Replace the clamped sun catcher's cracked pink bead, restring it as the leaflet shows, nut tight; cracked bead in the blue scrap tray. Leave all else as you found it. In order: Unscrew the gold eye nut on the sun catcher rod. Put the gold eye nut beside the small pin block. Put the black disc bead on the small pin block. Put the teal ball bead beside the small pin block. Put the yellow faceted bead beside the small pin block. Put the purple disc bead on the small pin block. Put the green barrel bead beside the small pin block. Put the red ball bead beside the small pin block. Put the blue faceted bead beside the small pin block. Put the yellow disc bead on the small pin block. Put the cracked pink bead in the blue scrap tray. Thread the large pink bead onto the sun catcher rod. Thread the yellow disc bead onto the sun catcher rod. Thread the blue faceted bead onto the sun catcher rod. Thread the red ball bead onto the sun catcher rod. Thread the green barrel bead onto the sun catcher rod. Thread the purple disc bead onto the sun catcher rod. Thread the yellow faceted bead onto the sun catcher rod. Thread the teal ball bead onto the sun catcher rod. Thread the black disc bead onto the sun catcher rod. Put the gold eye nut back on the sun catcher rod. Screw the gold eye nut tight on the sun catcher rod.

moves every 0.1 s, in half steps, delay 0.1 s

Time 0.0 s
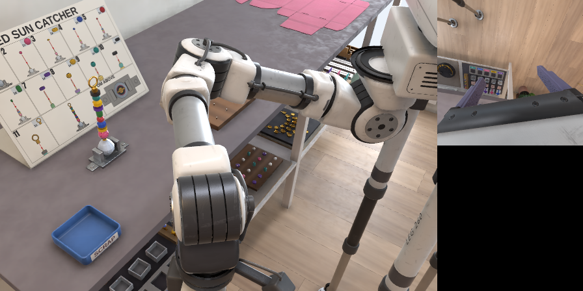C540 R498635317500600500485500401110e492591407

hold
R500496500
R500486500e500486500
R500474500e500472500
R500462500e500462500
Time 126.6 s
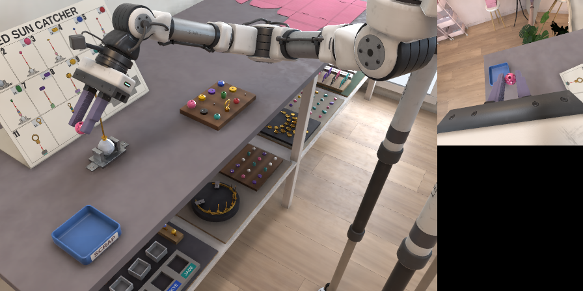C540 R434626404457567440419500559023e531619487

R504564415
R503568427
R503570440
R502570454
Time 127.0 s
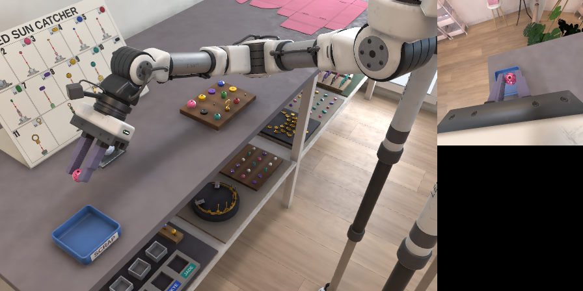C540 R435640386457567440419500559023e526626479

R502568467
R502562475
R501556484
R501542492
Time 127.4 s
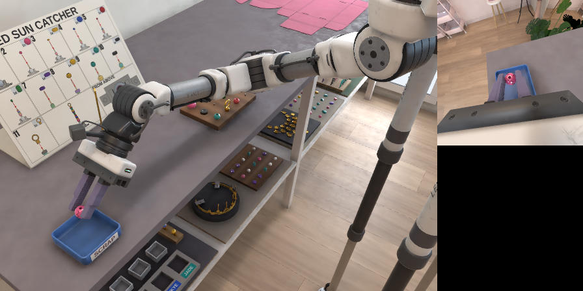C540 R435655378457567440419500559023e526633474

R501526496
hold
hold
hold
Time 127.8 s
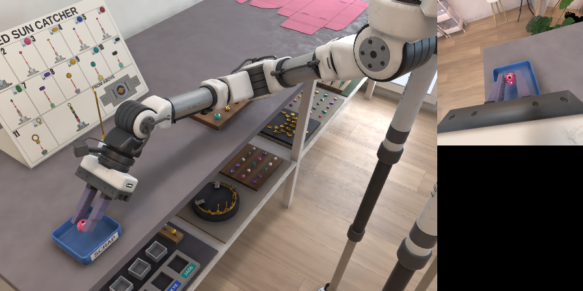C540 R435662377457567440419500559023e528635473

R500500500
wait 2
R500510500
R500522500
R500532500
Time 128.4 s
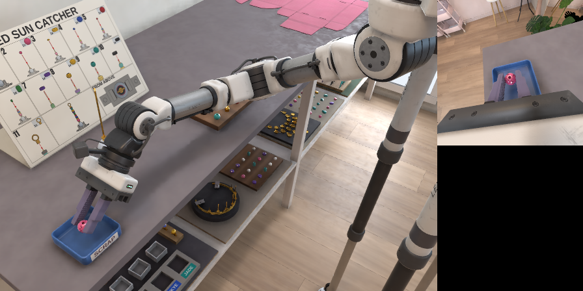C540 R435663377457567440419500559023e528636472

R500536500
R500528500
R500518500
R500508500
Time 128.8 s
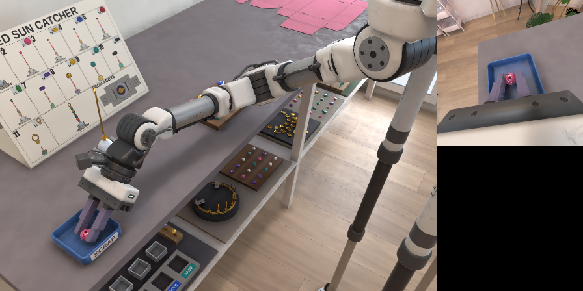C540 R435670377457567440419500559023e529638471

R500504500500500500514
hold
hold
hold
hold
